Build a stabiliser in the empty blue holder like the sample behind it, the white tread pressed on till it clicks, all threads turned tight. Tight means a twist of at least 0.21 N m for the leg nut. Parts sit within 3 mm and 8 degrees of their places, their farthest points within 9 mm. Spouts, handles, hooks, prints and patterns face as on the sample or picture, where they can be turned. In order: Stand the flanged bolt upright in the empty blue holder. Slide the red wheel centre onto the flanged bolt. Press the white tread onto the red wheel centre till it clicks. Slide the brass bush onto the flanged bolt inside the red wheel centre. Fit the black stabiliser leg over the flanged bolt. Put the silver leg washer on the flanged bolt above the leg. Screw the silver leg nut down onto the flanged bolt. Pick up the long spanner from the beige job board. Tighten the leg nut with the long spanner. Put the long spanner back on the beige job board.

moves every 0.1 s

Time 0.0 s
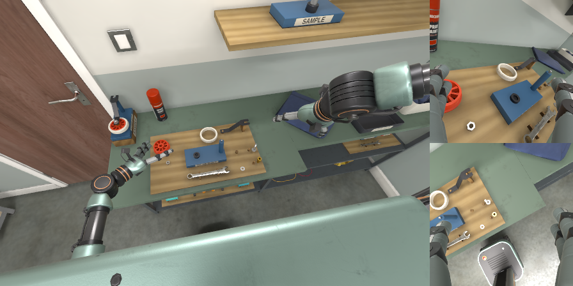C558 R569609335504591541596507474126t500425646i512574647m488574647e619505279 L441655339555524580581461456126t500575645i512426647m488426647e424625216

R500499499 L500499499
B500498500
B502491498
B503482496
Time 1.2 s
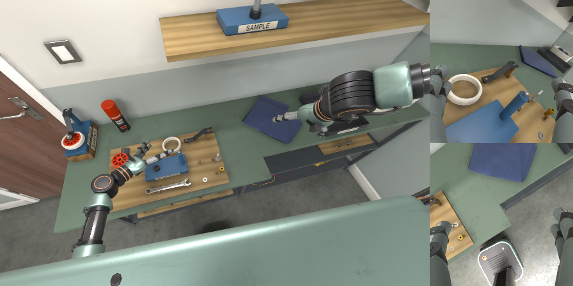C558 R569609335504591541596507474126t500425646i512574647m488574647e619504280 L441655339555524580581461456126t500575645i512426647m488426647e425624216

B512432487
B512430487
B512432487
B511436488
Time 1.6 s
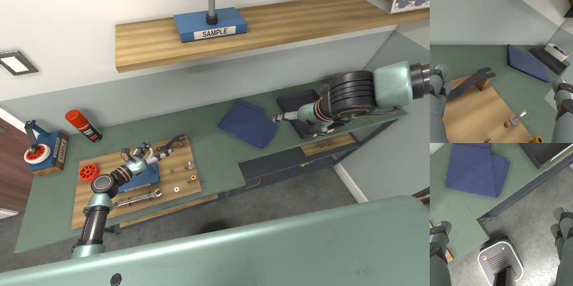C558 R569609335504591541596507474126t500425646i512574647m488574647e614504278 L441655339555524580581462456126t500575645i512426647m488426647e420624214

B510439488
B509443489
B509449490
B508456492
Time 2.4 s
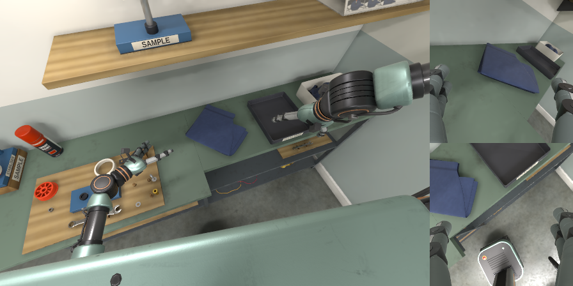C558 R568609335504591541596507474126t500425646i512574647m488574647e617504279 L440655339555524580581462456126t500575645i512426647m488426647e423624215

hold
hold
hold
hold
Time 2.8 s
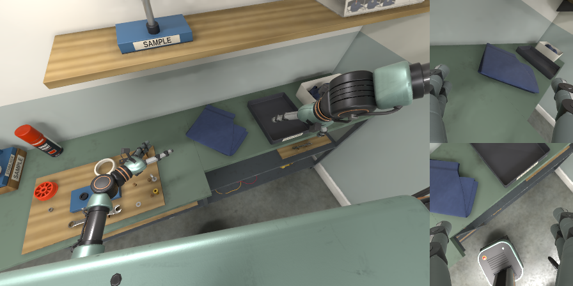C558 R569608335504591541596507474126t500425646i512574647m488574647e619504280 L441655339555524580581461456126t500575645i512426647m488426647e425624216

hold
hold
hold
hold
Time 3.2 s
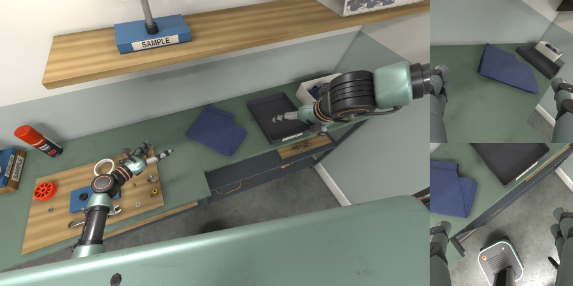C558 R569609335504591541596507474126t500425646i512574647m488574647e618504279 L441655339555524580581462456126t500575645i512426647m488426647e424624216

hold
R499499498 L499500499
R500504499e499504501 L500504499e500505501
R501513499e499512501 L500512499e500514501
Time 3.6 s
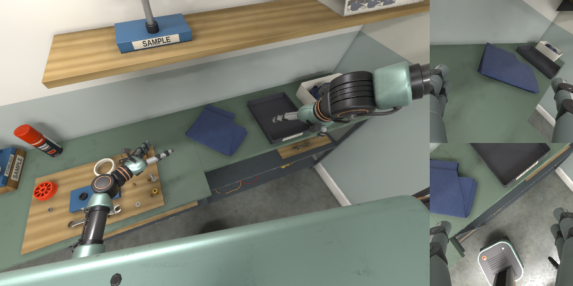C558 R569609335504591541596507474126t500425646i512574647m488574647e619505280 L441656340555524580581461456126t500575645i512426647m488426647e425625216

R500520499e498519502 L500520499e500520501
R500523499e497520503 L500524499e501522501
R499523499e497520503 L500523499e501521501
R499519499e500520500 L499519499e500521500
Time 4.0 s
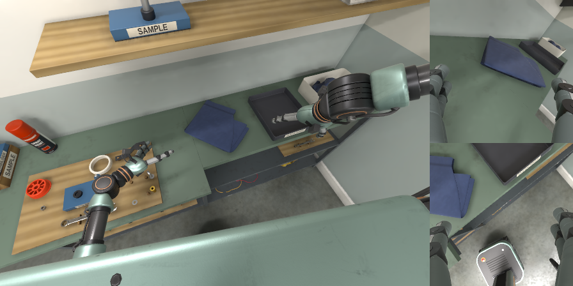C558 R569610335504591541596507474126t500425646i512574647m488574647e618503281 L441657339555524580581461456126t500575645i512426647m488426647e425624216

R500510498e502516496 L499510499e498516499
hold
hold
hold
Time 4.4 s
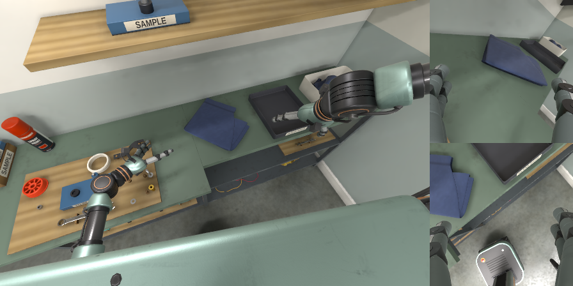C558 R569609335504591541596507474126t500425646i512574647m488574647e619505280 L441655339555524580581462456126t500575645i512426647m488426647e424625216

hold
hold
L500497498t500492500i500509500m500509500
L501495496t500488500i500512500m500512500
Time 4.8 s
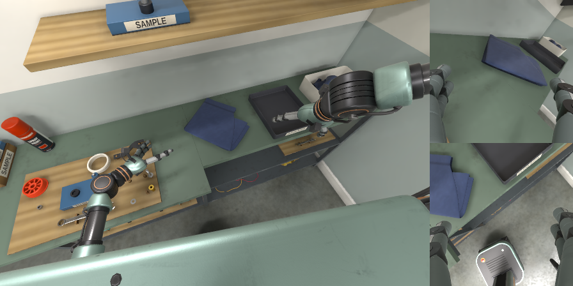C558 R569609335504591541596507474126t500425646i512574647m488574647e619505279 L441655339555524580581461456126t500573646i512428647m488428647e424624216

L501495494501501501500t500489500i500511500m500511500
L501495492t500491500i500511500m500511500
L500496490501502501500t500493500i500511500m500511500
L500496488502503502500t500494500i500511500m500511500
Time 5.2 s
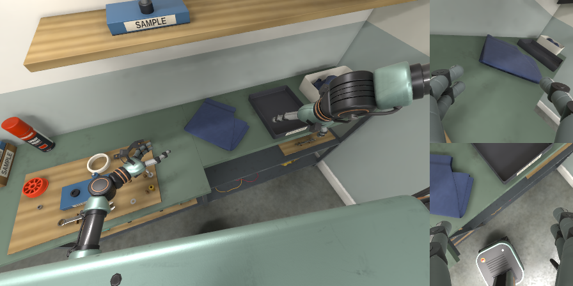C558 R569609335504591541596507474126t500425646i512574647m488574647e619505280 L441653336556524579581464454096t500558646i512446647m488446647e423624213

L499497486502503503500t500494500i500511500m500511500
L499497484503504503500t500494500i500511500m500511500
L498497483504505503500t500493500i500511500m500511500
L496499482504505504500t500492500i500511500m500511500
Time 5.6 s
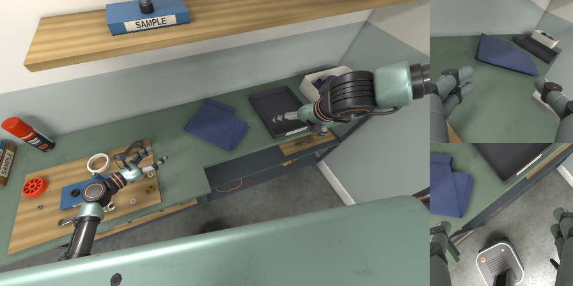C558 R569609335504591541596507474126t500425646i512574647m488574647e619505280 L441652329560523577579470447075t500551646i512459647m488459647e420622208

L494499481504505504500t500491500i500511500m500511500
L493499481504505504500t500491500i500505500m500505500
L491500482505505504500t500491500i500504500m500504500
L490501483505505503500t500490500
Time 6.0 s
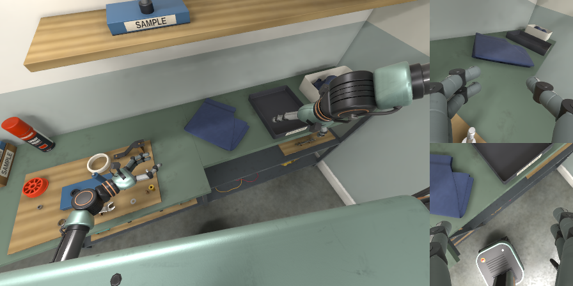C558 R569609335504591541596507474126t500425646i512574647m488574647e619505280 L438652322564522574577478440057t500540646i512466647m488466647e414619203

L488502484505506503500t500497499i500505499m500505499
L486502485505506503500t500486497i500514497m500514497
L485501486505505503500t500496499i500503499m500503499
L485502488505505503500i500496501m500496501
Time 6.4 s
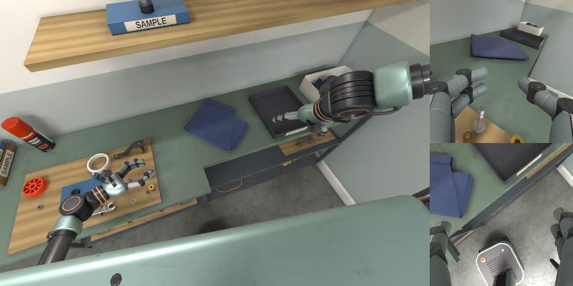C558 R569609335504591541596507474126t500425646i512574647m488574647e619505280 L432653315569520570573486433040t500530644i512474645m488474645e407615201

L484503490505505503500t500503501
L484502491505505502500i500496501m500496501
L484502493505505502500
L484503494505505502500
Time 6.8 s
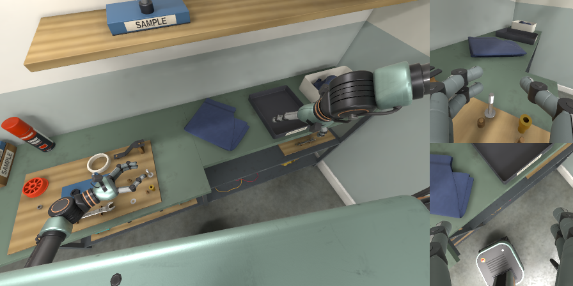C558 R569609335504591541596507474126t500425646i512574647m488574647e619505280 L426654312573518566568493427047t500533645i512469647m488469647e402613203

L486504496504504501500
L487504497503504501500
L489503498503503501500
L490503498502502501500
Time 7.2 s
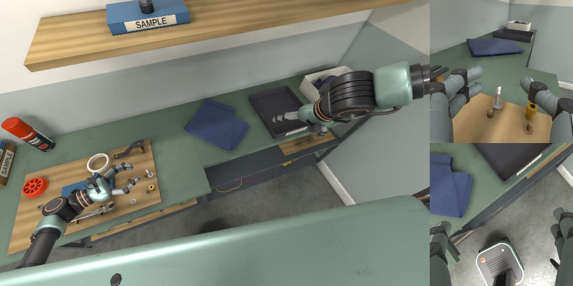C558 R569609335504591541596507474126t500425646i512574647m488574647e619505280 L420656311576516563564498423047t500533645i512469647m488469647e400612207

L493504498501501500500
L495504499501501500500
L496503499
L498503499
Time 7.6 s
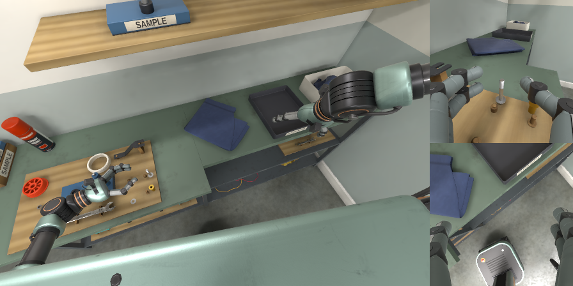C558 R569609335504591541596507474126t500425646i512574647m488574647e619505280 L417658311577515562563500422047t500533645i512469647m488469647e399613209

hold
hold
hold
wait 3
L500498498
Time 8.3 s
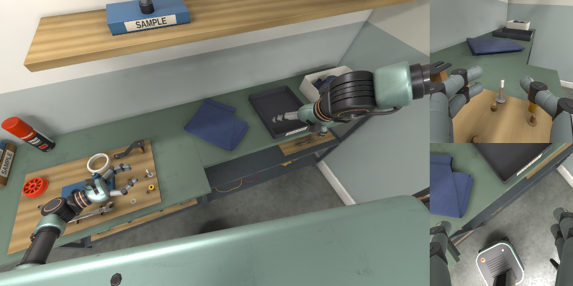C558 R569609335504591541596507474126t500425646i512574647m488574647e619505280 L418659311577515562563500422047t500533645i512469647m488469647e400613209

hold
L500499499
hold
L501501500t500496500i500505500m500505500
L506506503t500490500
